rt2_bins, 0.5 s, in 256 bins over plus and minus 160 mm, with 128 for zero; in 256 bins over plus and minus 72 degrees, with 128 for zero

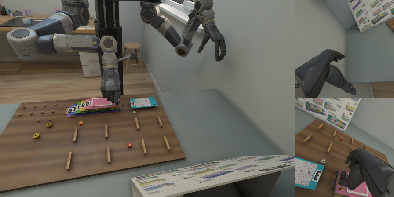R 491 -146 875, 6 12 -99, 91 -42 0, 14, tips 18 26 107, 18 67 108, 7 43 75, -9 40 66, -22 39 59. L 495 337 1032, 4 1 -100, -99 -10 -4, 96, tips 15 12 123, 21 -106 124, 4 -106 125, -13 -107 122, -28 -104 102. Base. Camera 1000 -305 1311, -67 41 -62, 47 88 8

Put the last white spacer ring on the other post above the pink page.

0 137 141 130 128 128 164 218 128 128 128 128 128 128 128 128 128 128 128 128 128 128 128 128 128 128 128 128 128 0 128 128 128 128 128 128 128 128 128 128 128 128 128 128 128 128 128 128
